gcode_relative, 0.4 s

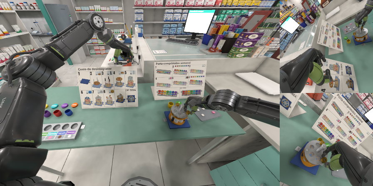R 496 -199 115, 0 0 -100, 97 26 0, 1, tips 3 34 124, 27 56 125, 7 45 69, -10 41 63, -22 40 56. L 603 200 321, 0 -1 -100, -64 77 0, 16, tips 17 -25 107, 17 -69 108, 7 -44 74, -10 -41 66, -21 -39 60. Base. Camera 107 16 551, 74 14 -65, 19 -98 0

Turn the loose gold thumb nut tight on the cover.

T1 G91 G1 X0.0 Y0.0 Z0.0 A0.0 B0.0 C0.0 S0.0
T1 M100 (thumb) 5.3 -1.0 -1.6
T1 M100 (index) -3.3 0.8 -0.6
T2 G91 G1 X0.0 Y0.0 Z0.0 A0.0 B0.0 C0.0 S16.4
